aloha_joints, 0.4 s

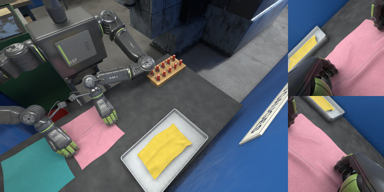R joints 90 80 -112 136 -142 55 -115, 381 -277 20, 1 -2 -100, 99 14 1, 66, tips 15 6 124, 21 87 126, 4 87 125, -13 87 122, -27 88 109. L joints 67 7 -89 115 30 -102 92, 373 -76 19, 1 0 -100, -99 12 -1, 66, tips 15 -6 124, 21 -87 125, 4 -87 125, -13 -88 122, -28 -90 109. Torso joints 399. Base. Camera 755 -117 705, -44 35 -83, 64 77 -1
[1.162, 0.123, -1.555, 2.006, 0.523, -1.778, 1.613, 0.69, 0.015, -0.006, 0.124, 0.021, -0.087, 0.125, 0.004, -0.087, 0.125, -0.013, -0.088, 0.122, -0.028, -0.090, 0.109, 1.564, 1.404, -1.959, 2.374, -2.487, 0.954, -1.999, 0.68, 0.015, 0.006, 0.124, 0.021, 0.087, 0.126, 0.004, 0.087, 0.125, -0.013, 0.087, 0.122, -0.027, 0.088, 0.109, 0.399, 0.000, 0.000, 0.000]

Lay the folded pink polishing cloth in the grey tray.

[1.155, 0.122, -1.562, 2.000, 0.513, -1.771, 1.614, 0.68, 0.015, -0.006, 0.124, 0.021, -0.087, 0.125, 0.004, -0.087, 0.125, -0.013, -0.087, 0.122, -0.028, -0.089, 0.109, 1.553, 1.398, -1.963, 2.365, -2.502, 0.946, -1.990, 0.68, 0.015, 0.006, 0.124, 0.021, 0.087, 0.126, 0.004, 0.087, 0.125, -0.012, 0.087, 0.122, -0.027, 0.090, 0.109, 0.399, 0.000, 0.000, 0.000]
